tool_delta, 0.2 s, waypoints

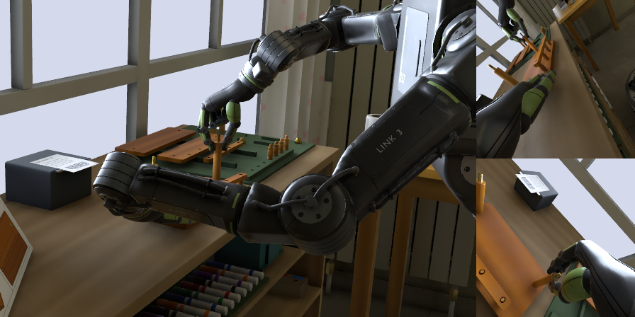R -17 376 1510, 0 100 0, -99 0 15, 5, tips 10 37 124, 24 58 125, 8 57 126, -10 43 56, -22 42 51. L -100 492 1196, 4 98 21, -25 21 -94, 30, tips 56 -104 74, 27 -143 97, 4 -155 101, -18 -144 98, -40 -121 88. Base. Camera 469, 2 26 97, 100 -6 0

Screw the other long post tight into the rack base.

R501501501500500508495t512525489i498489496m498486493r500500500l500500500 L502505509493502500485t500500501i500505504m500513514r500503503l500498496 B500500500
